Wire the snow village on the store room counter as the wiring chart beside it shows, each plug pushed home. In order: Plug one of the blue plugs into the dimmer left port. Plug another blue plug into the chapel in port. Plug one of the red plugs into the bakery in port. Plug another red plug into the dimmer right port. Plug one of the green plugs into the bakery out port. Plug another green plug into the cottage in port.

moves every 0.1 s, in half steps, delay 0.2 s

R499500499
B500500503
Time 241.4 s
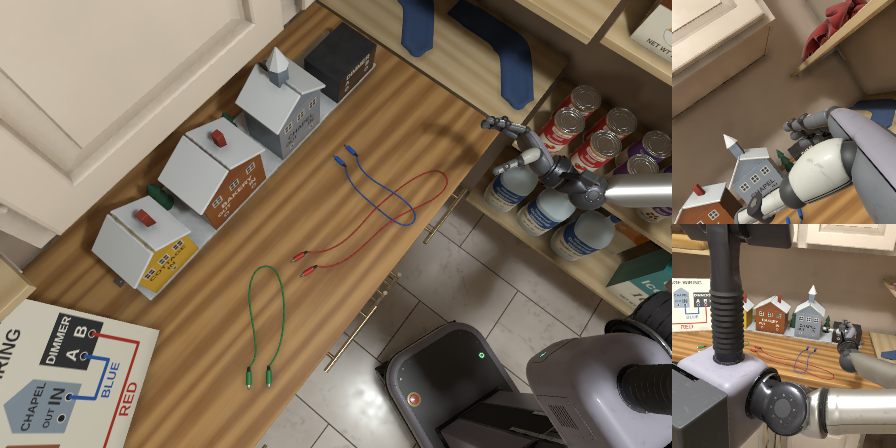C571 R583682353401497490490489599080t513490603i518589604m503590605r489590602e698670322

B501501510
B503502520
B504503530
R494500500 B505504541
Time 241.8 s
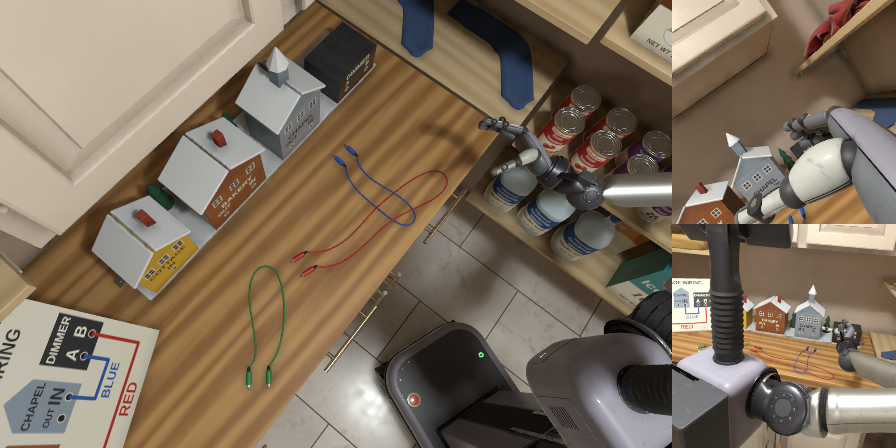C571 R578682351401497486486489598080t513490603i518589604m503590605r489590602e696671324

B506504550
B507505558
B507506565
B508507572
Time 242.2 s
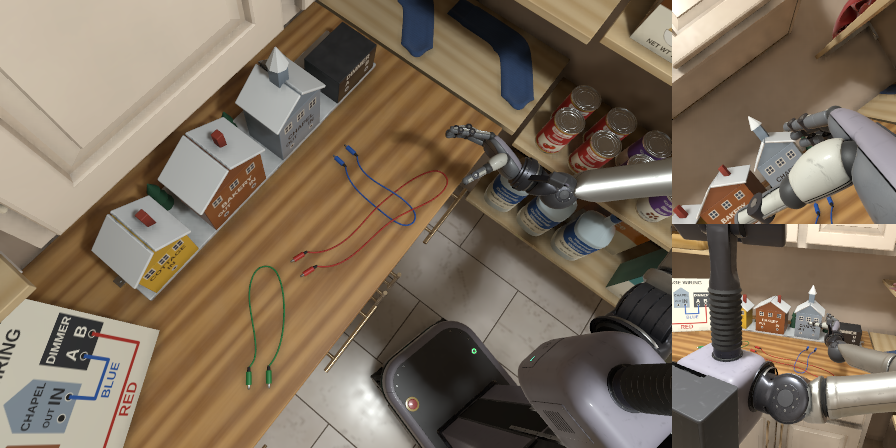C571 R561682345404497474474489596080t513490603i518589604m503590605r489590602e680670334

B509507577
B509508581
B509508583
B510508584
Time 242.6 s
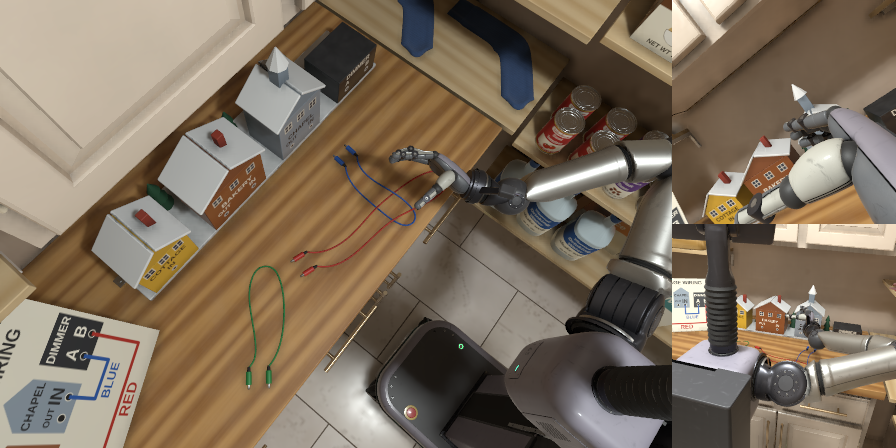C571 R535682329412497453454489588080t513490603i518589604m503590605r489590602e653670344

B510508584
B510508583
B509508580
B509507576
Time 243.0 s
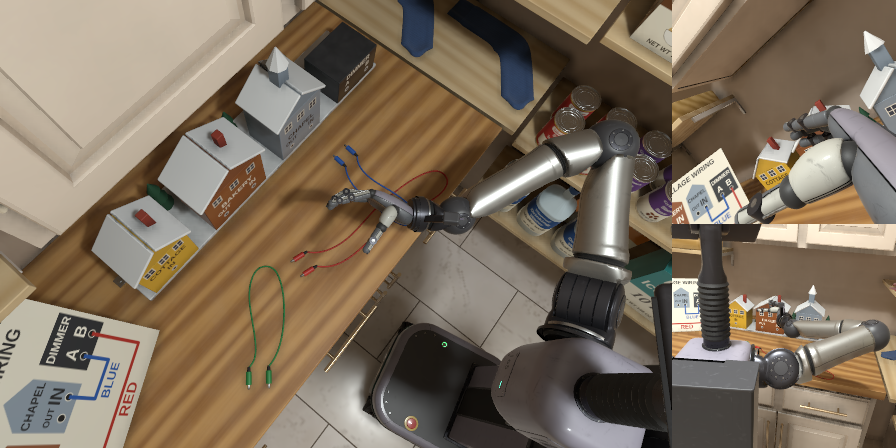C571 R507682302427497431432489573080t513490603i518589604m503590605r489590602e622670348

B508506570
B507506564
B506505556
B506504548
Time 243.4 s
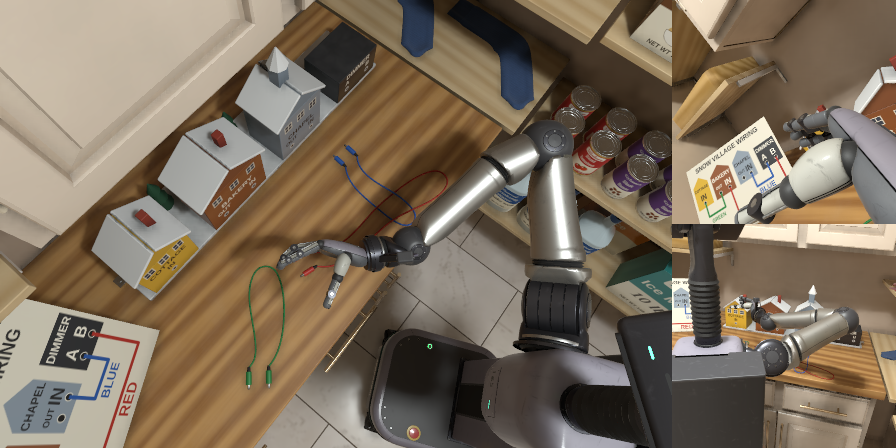C571 R494683281440497420420489559080t513490603i518589604m503590605r489590602e595671345

B505503538
B503503528
B502502518
hold
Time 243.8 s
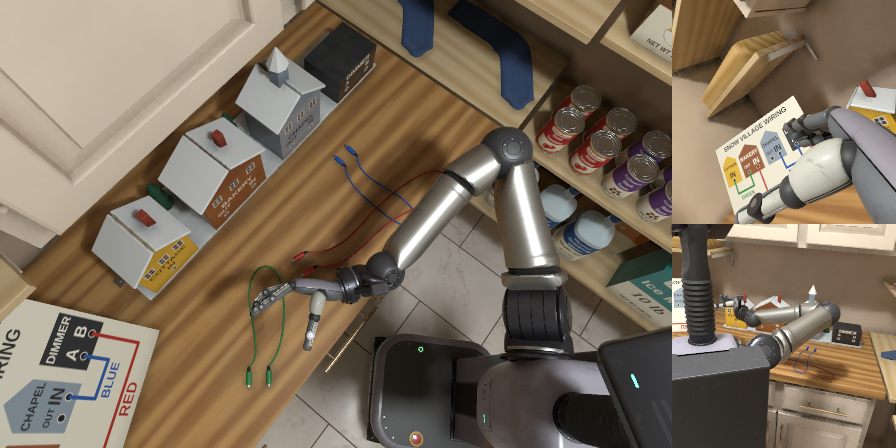C571 R487683266450497413414489550080t513490603i518589604m503590605r489590602e580671342

hold
hold
hold
hold
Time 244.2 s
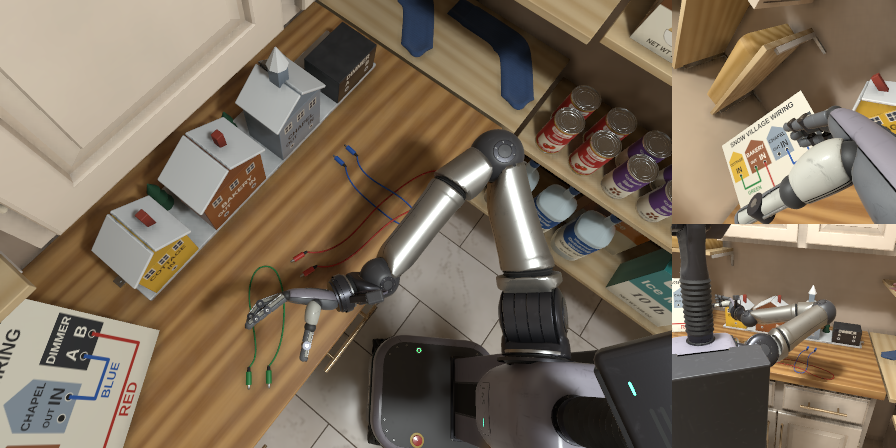C571 R487682264451497413413489549080t513490603i518589604m503590605r489590602e578671341

hold
Rm500499500
Ri498500500m500487500r500493501
Ri497500500m500460488r500468497
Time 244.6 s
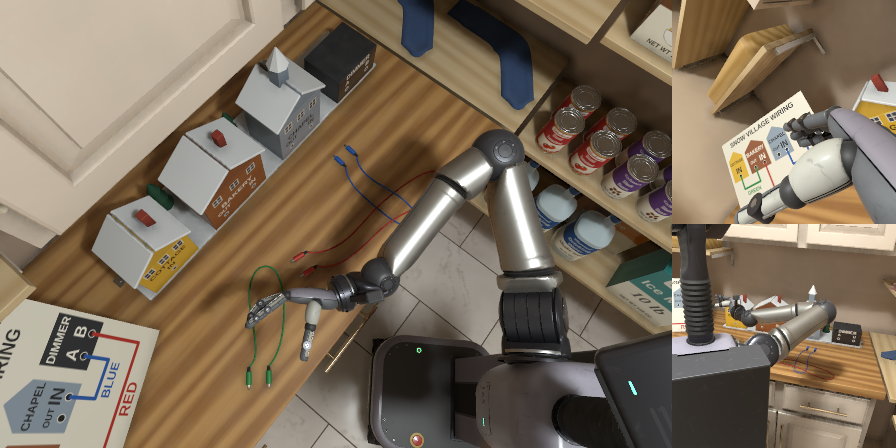C571 R487682264451497413413489549080t513490603i518589604m503589605r489590602e578671341

Ri496500500m501454471r501447475
Ri497500500m502465460r502455458
Rm502485469r501477462
Ri499500500r501495479
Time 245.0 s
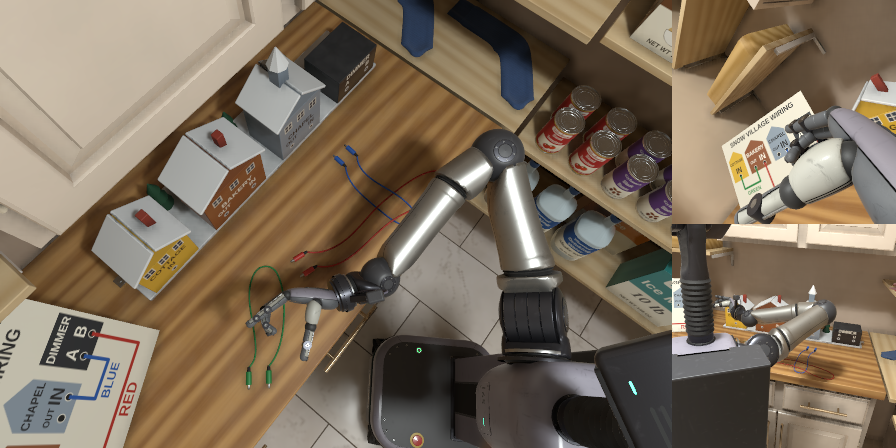C571 R487682264451497413413489549063t513490603i514589604m504541578r491538580e578671341

hold
Rr501500495
R500498500
R496494507499504501500
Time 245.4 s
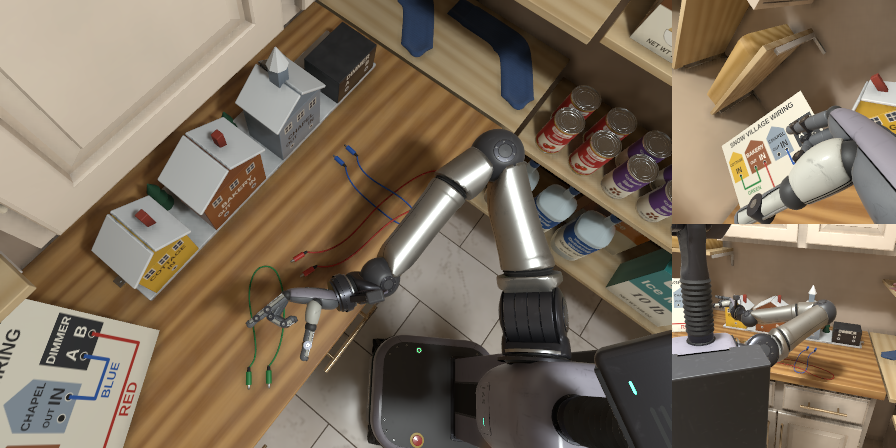C571 R487682264451497413413489549061t513489603i513589604m505537563r492533558e578671341

R487486521496512504500r500500499e501512504
R477476540490524507500e498522504
R468468565486536508500e501532507
R461464596483550508500e505538509
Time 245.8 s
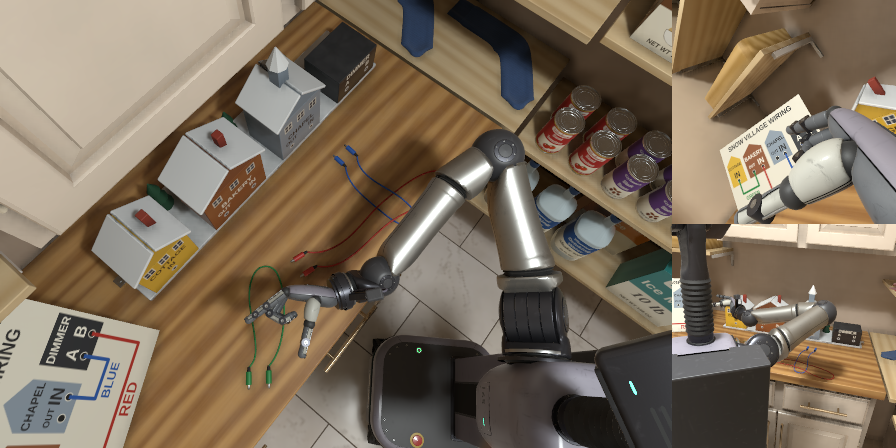C571 R485681267447495415416489553061t513489603i513589604m505537563r492533556e578672342

R459466629481564504500e514540512
R465474662482576498500e519546512
R476490694481588488500e525550512
R495510721481598477500e535548514
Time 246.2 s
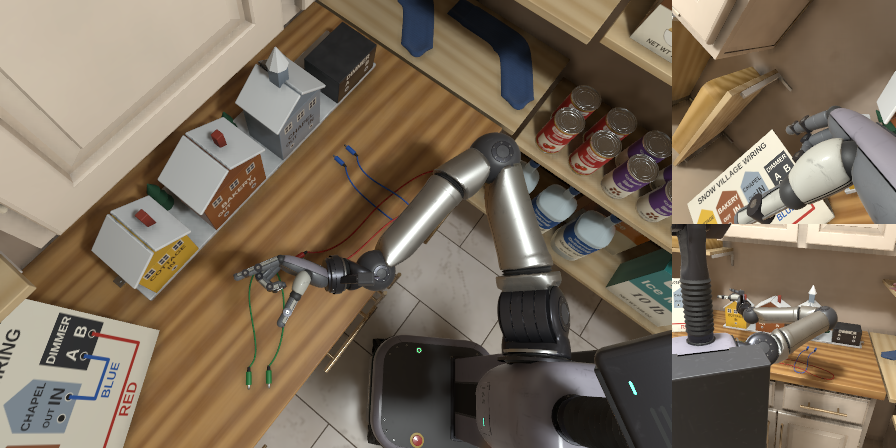C571 R478675285424486436436493577061t513489603i513589604m505537563r492533556e580678343

R523534739480604464500e541546511
R555556744481604450500e548540510
R588572738480600437500
R620580719477594426500
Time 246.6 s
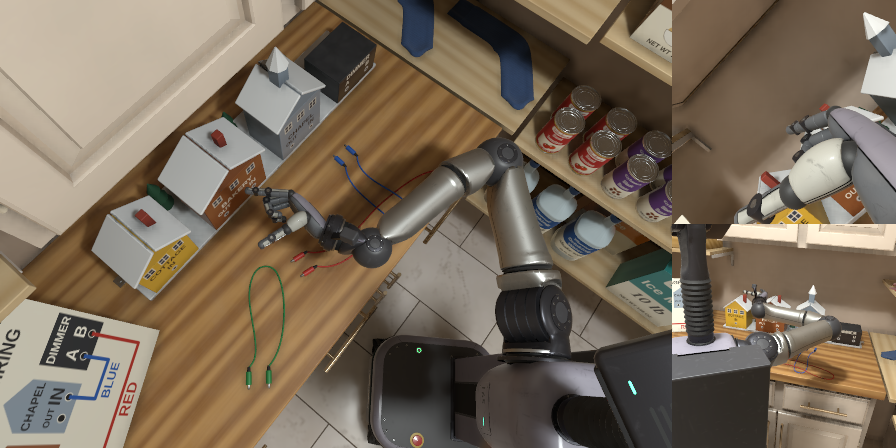C571 R478679323401496485485508598061t513489603i513589604m505537563r492533556e586686345

R646580692475584417500
R662574658472572414500
R666562622468560415500
R661548588466548422500
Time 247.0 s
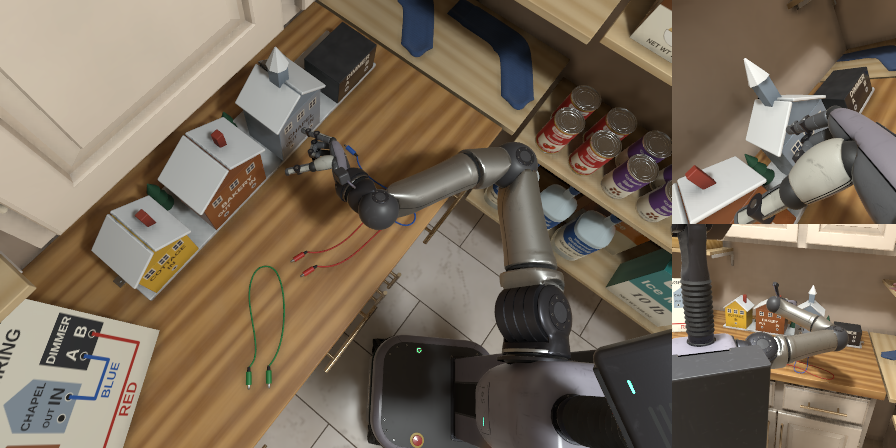C571 R498693358412537529537515592061t513489603i513589604m505537563r492533556e596691346

R651532559467538430500
R632518536470530438500
R610506518472522450500
R583500507477514461500
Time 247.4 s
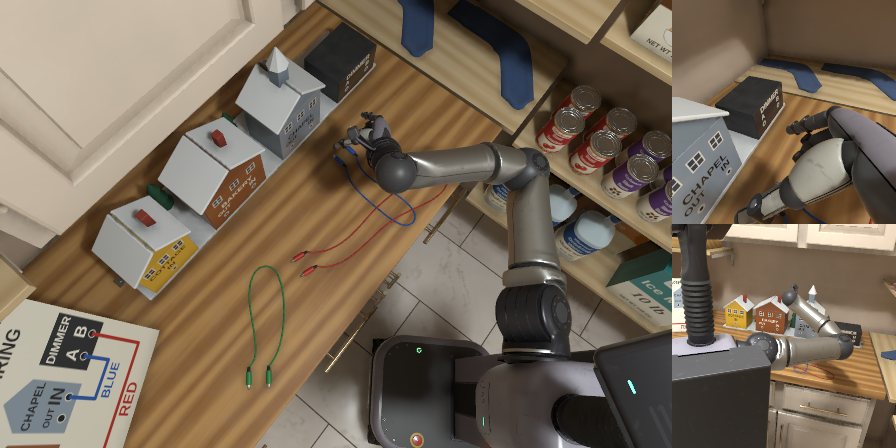C571 R523700370442572537562510578061t513489603i513589604m505537563r492533556e603694345

R557496502484508474500
R531496498491504484500
hold
hold
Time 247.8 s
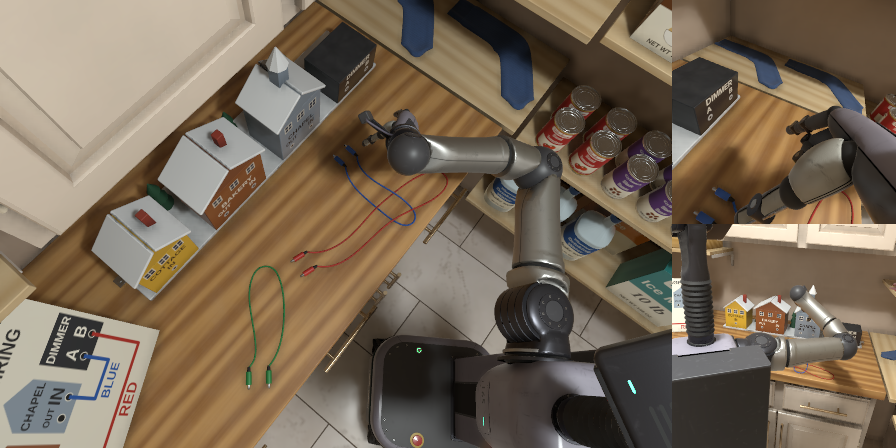C571 R535701372458585532568506573061t513489603i513589604m505537563r492533556e607690345

hold
hold
hold
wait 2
R499496496
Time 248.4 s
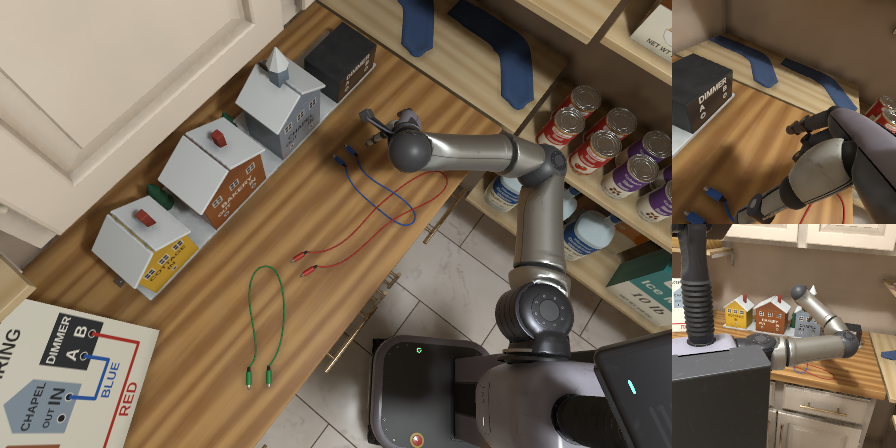C571 R535701372459586531568506573061t513489603i513589604m505537563r492533556e607689345

Re509470495
hold
hold
hold
hold
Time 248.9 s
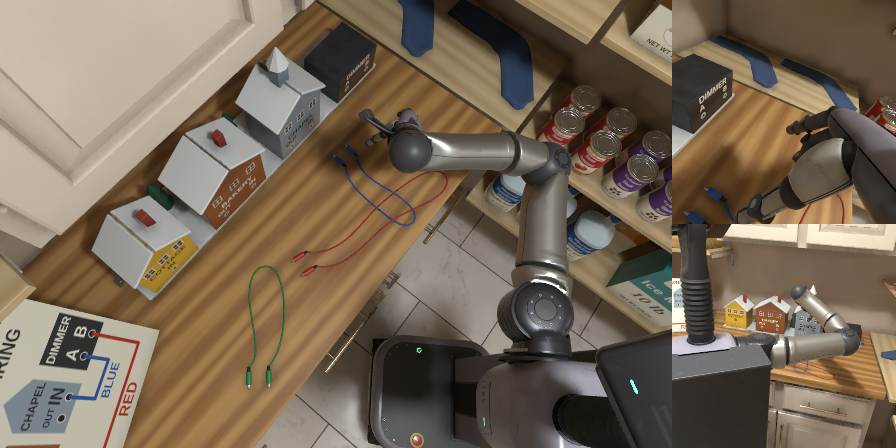C571 R535701371459586532568506573061t513489603i513589604m505537563r492533556e608685344

hold
R497516500t500501500i500499500
R493532501t500508501i500492501
R490548504t500511497i500489497
R488552505t500514491i500485488
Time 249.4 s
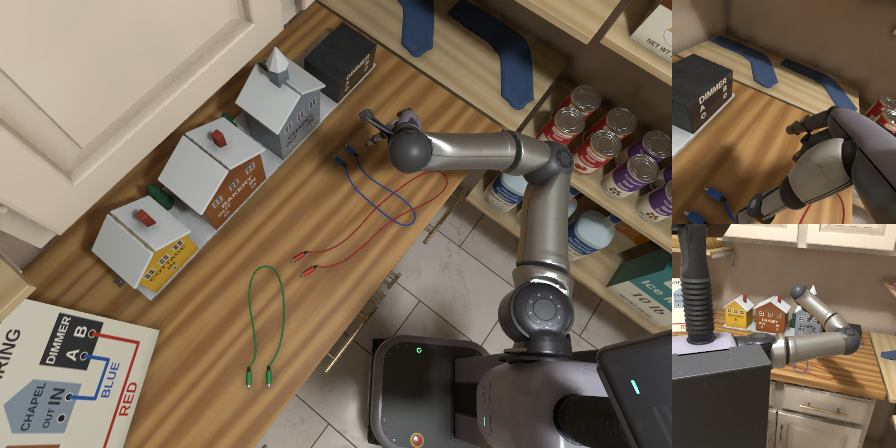C571 R535702371459586531568506573059t513490603i513588604m505537563r492533556e608685344

R490554507t500513487i500488487
R490554507t500511489i500491490
R490554507t501511494i501490497
R488552505t501511498i501490500e494496500
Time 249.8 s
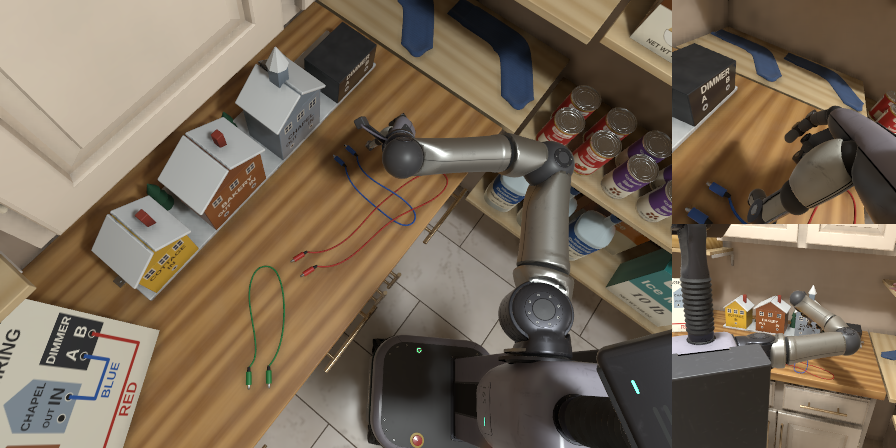C571 R533710373459586532568506573033t513508594i513569593m505537563r492533556e609685344

R488554505t501512499i501489500e494494500
R488554505t500505499i501495498m500500499r500500499
R490554504t499497500i500497500r499500500
R490552504501500499500t500502500i500498500
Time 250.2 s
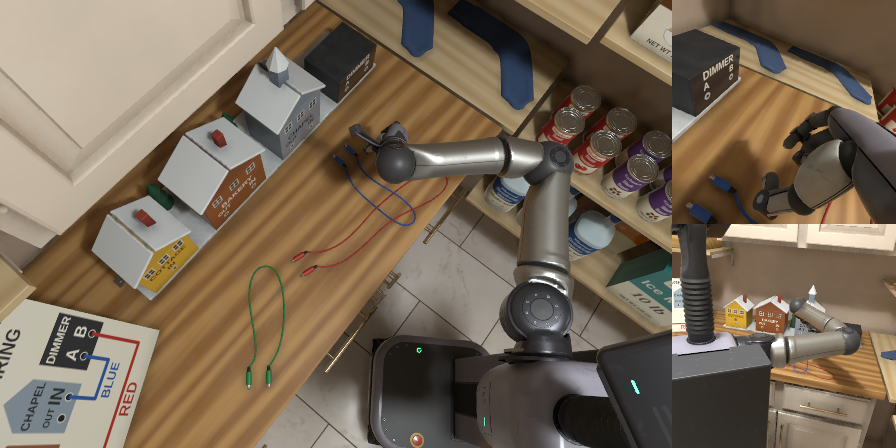C571 R531719374459586532568505573014t514521591i514557592m505537563r492533556e608685344

R490552507t500503498i501491497r500500499
R490552507t500501500i500499500m500500501r501500500
R491546505t500502500i500498500
R491538503t501510497i501493497m500500498r500501499
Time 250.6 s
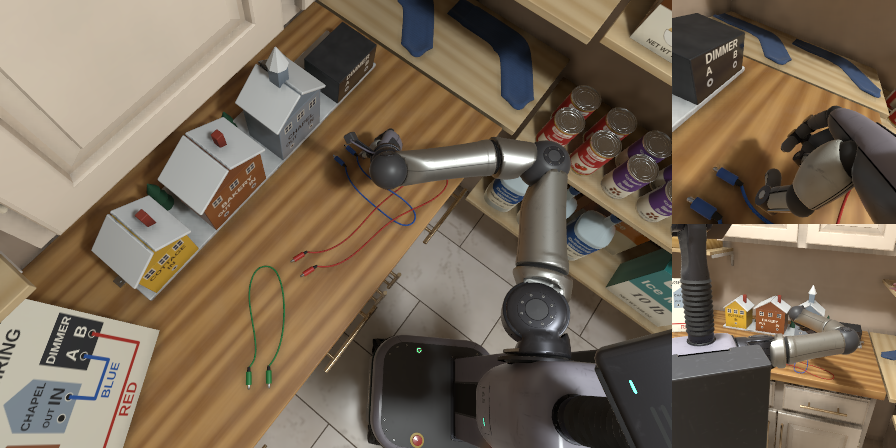C571 R530727375460586532568505573009t514523590i515551590m505537562r491533555e606685345

R496524501t501502501i500502501m500499500r499500500
hold
Rt500496502m500500501r500500501
R500500497
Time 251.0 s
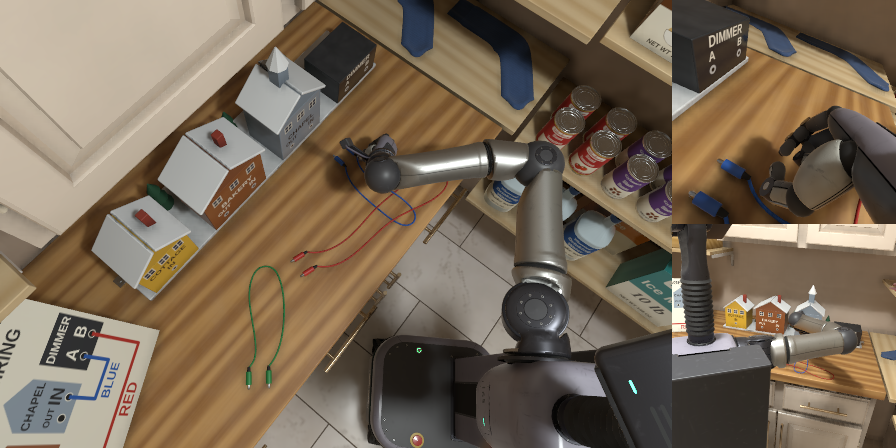C571 R529733376460586532568505573005t515526590i515552591m506536562r491534555e604686345

hold
hold
R481526512501502501500
R465550524500504503500
R457566530
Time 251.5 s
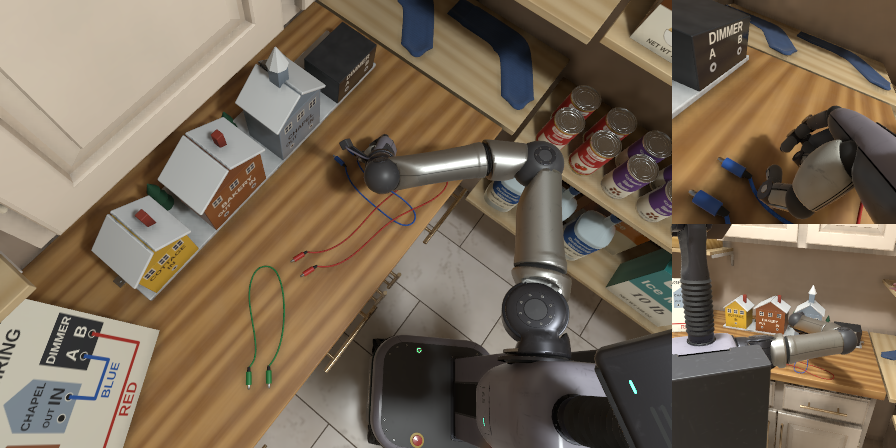C571 R529734376460586532568505573009t514524591i515554592m506537562r492534556e604686345

R462564524
R477552513500502500500
R488538505
R497522500
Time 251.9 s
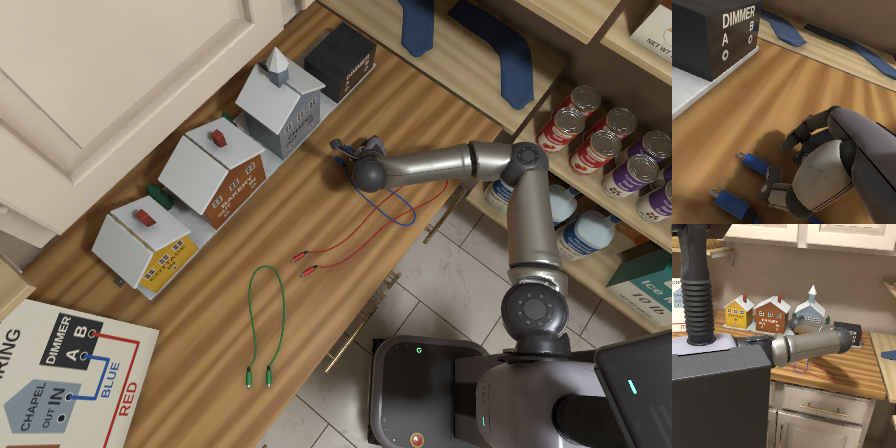C571 R523743380459585532569506572009t514524591i515554592m506537562r492534556e597690346

hold
hold
Rt500504500i500496500
Rt500505500i500495500
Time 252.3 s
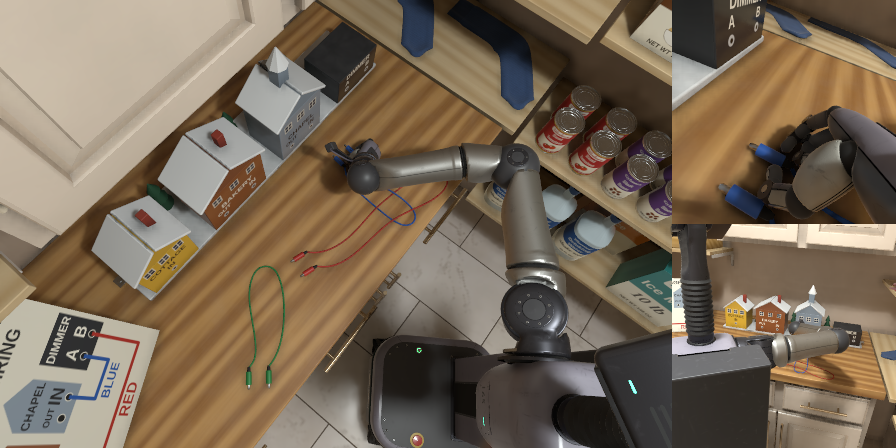C571 R522747381460585533570506571009t514524591i515554592m506537562r492534556e595691346

Ri500495500
Ri501495500
Rt500497500i500499500
Rt501500498i501497498m500500499r500500499
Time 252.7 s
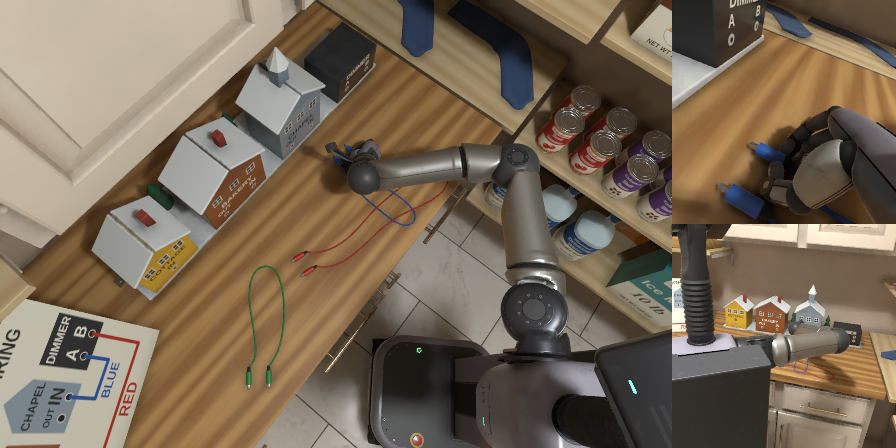C571 R522747381460585533570506571003t514528591i515550592m506537562r492534556e595691346

Rt501505496i501494496m500500497r500500497
Rt501508496i502492495
Ri501494497m500500497
Rt500508497i501492496m500500497r500500498
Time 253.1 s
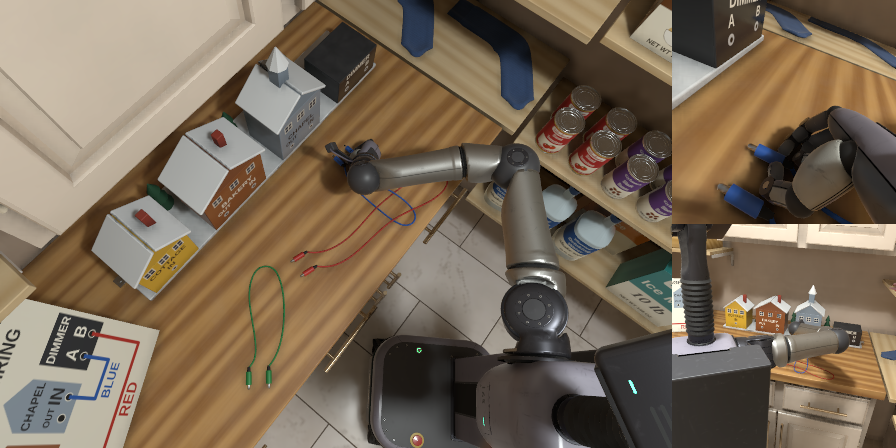C571 R522747381460585533570506571002t515528589i516548591m506537560r492534554e595691346

Ri501492497r500500498
Rt501508497m500500497r500500498
Rr500500498
hold
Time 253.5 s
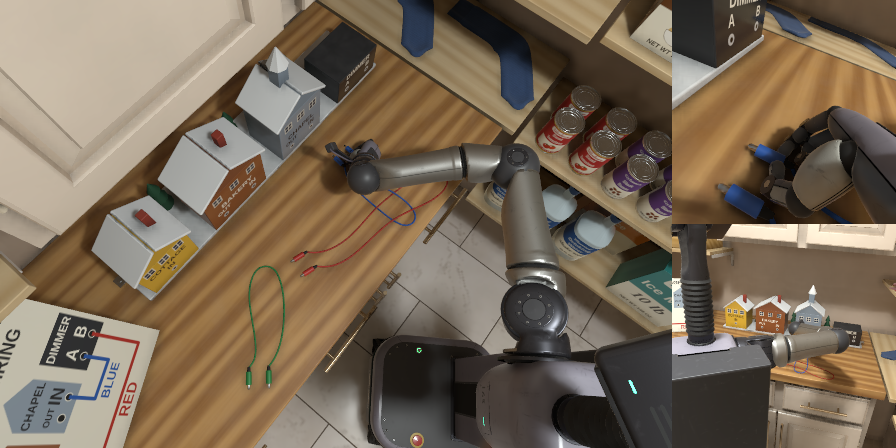C571 R522747381460585533570506571001t515528590i516547591m506537557r492534551e595691346

Ri500492495m500500498r500500498
R499494499
R501476501
R505454509503500500500m500501499r500501499
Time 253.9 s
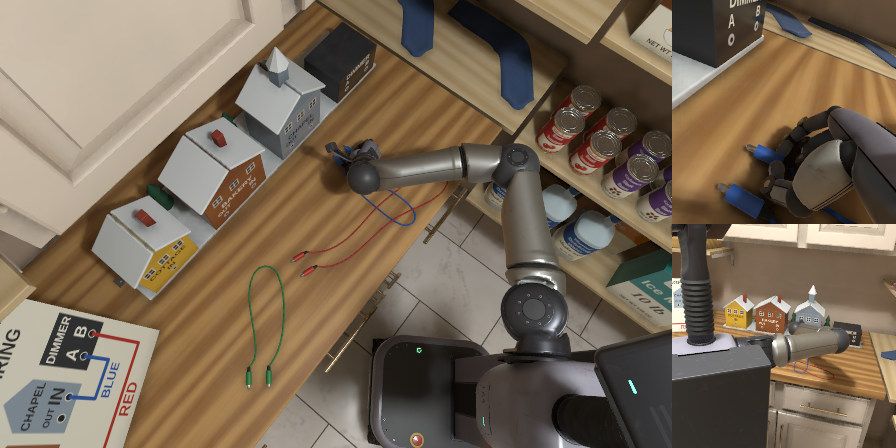C571 R522747381460585533570506571001t515528590i515547592m506537554r492534549e595691346

R515432530504498499500
R526418558509496497500
R537418583513496496500
R545430598516494496500r500501499
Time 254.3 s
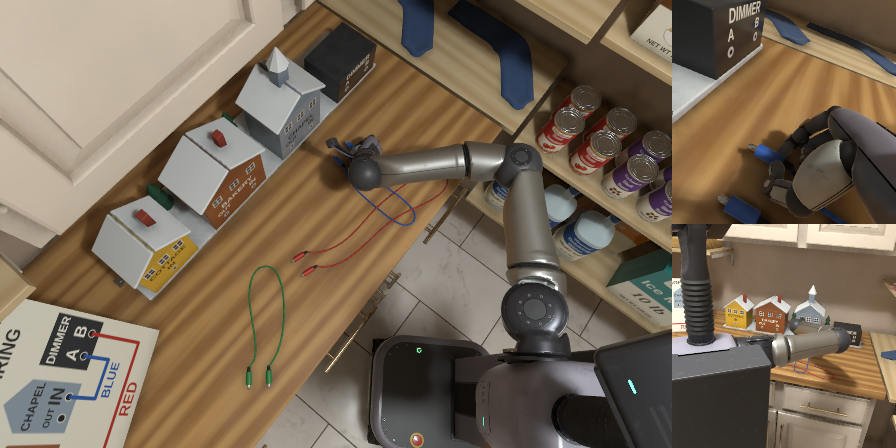C571 R523741383460585534570504572002t515528590i515547592m506538553r492535548e598689346

R546460608516494496500
R543490610516494496500
R524522596513496496500
R502540578511496498500
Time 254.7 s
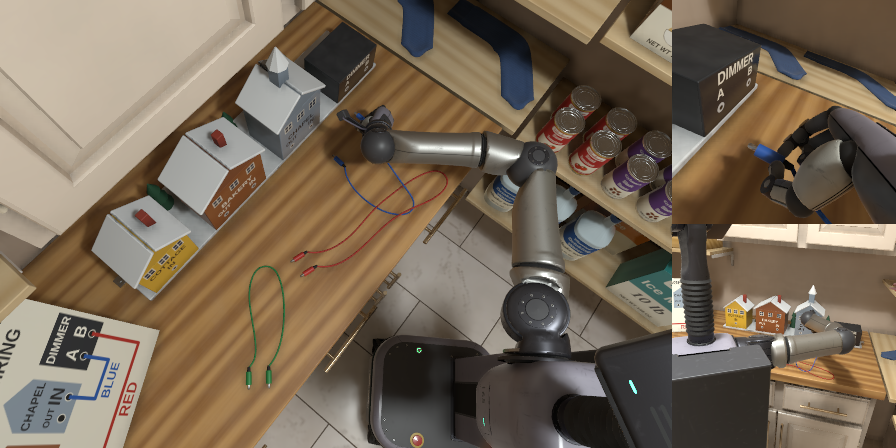C571 R529731399460583539567498574002t515528590i515547592m506538553r492536547e603687345

R483548552509496497500
R476544533
R482530516504498499500
hold
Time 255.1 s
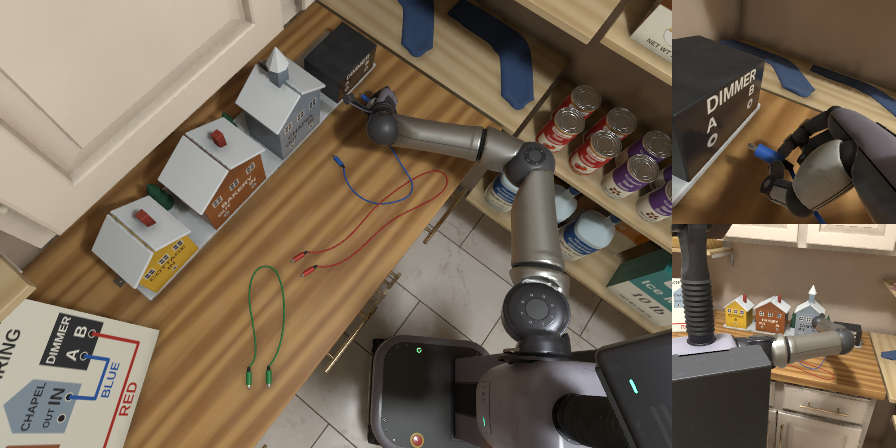C571 R530737412461582542566493575002t515528590i515547592m506538553r492536547e599689346

hold
hold
hold
R488498505t501510495i502490494
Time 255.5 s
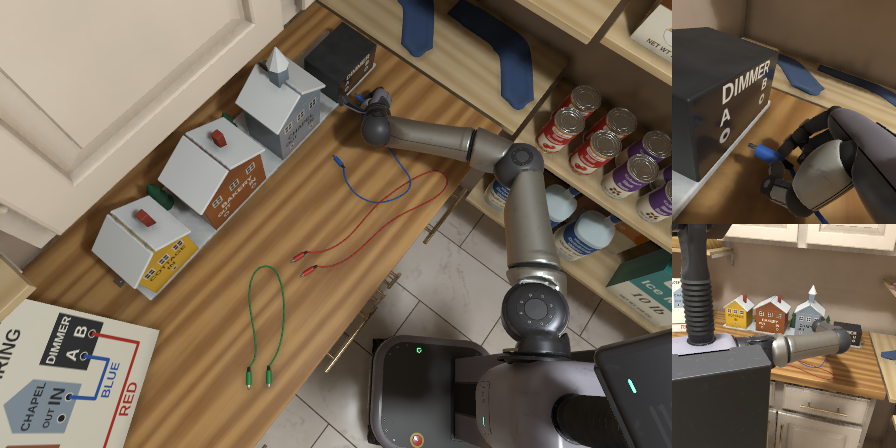C571 R528740413461581543565491575002t515528590i515547592m506538553r492536547e597690346

R478498512500498500500
R475498515t501512495i502489494
R480498513
R483498511i500489493
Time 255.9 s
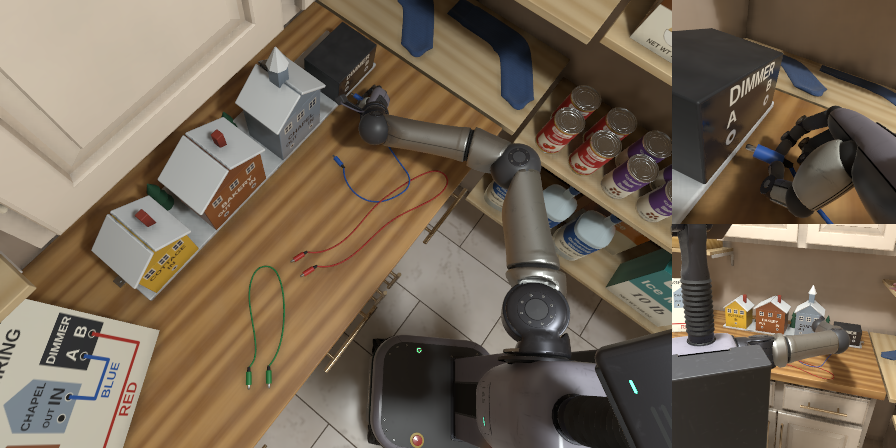C571 R526740415461581543565491576002t515528590i517547592m506538553r492536547e595691346

R487496509
R487496507
R490496504
R491494503
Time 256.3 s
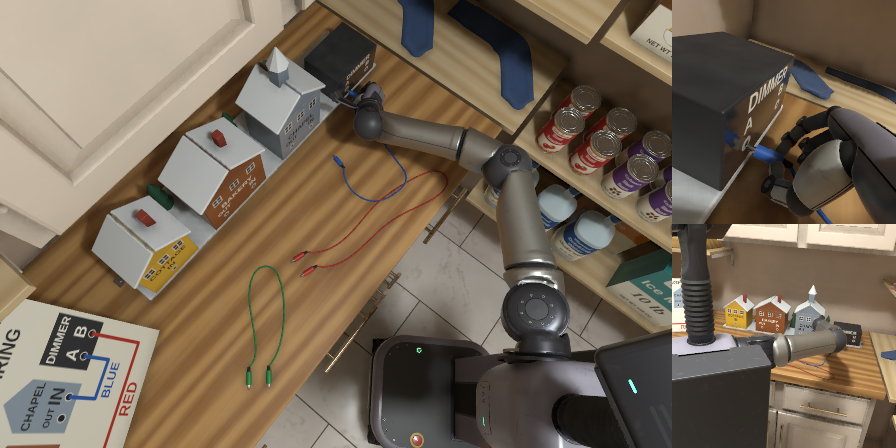C571 R523740417461581543565491576001t514528591i517547592m506538553r492536547e592692346

R491494503
hold
Rt505511494i501488492
hold
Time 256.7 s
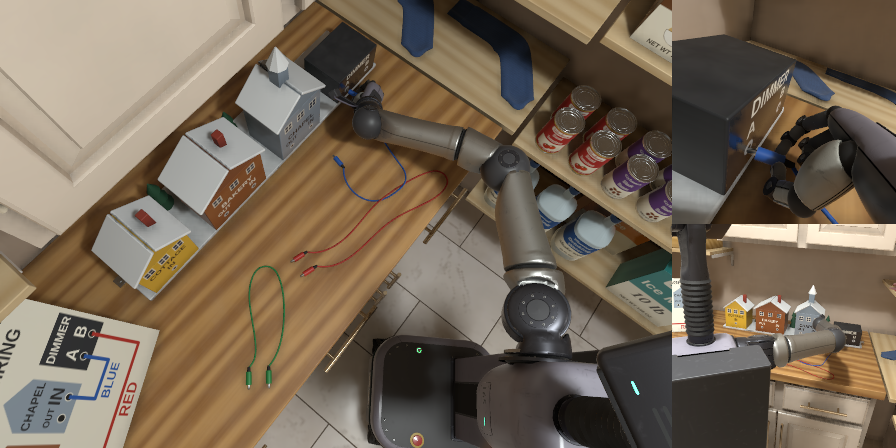C571 R523739417461581543565491576001t512529590i517547592m506538553r492536547e591692346

hold
hold
hold
R497498500t504514493i503486491
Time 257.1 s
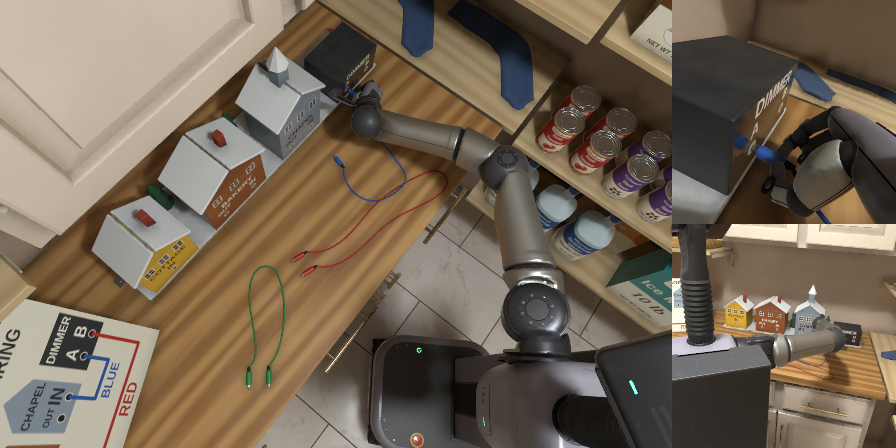C571 R523739417460581543564491576001t514528590i515547592m506538553r492536547e590692346

Rt505522487i505480485
R494498503t506524483i506478481
R490498504t506525483i506477480
R488498505
R487500507
